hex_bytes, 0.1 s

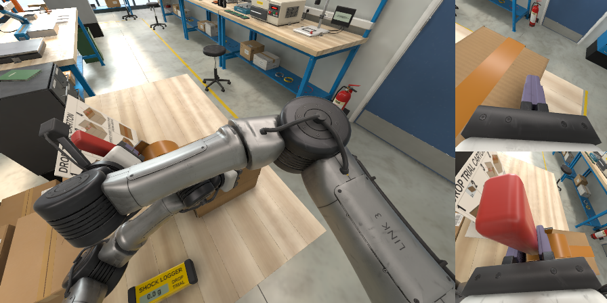R -231 292 234, -27 44 86, 73 -48 48, 22. L 27 409 295, 59 45 67, 76 -5 -64, 0. Base. Head -12 50. Camera 625, 0 77 64, 100 0 0

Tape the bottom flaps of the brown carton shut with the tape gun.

85C7737D67DA7F87D7FF5800800800800800800FFF800800800800800
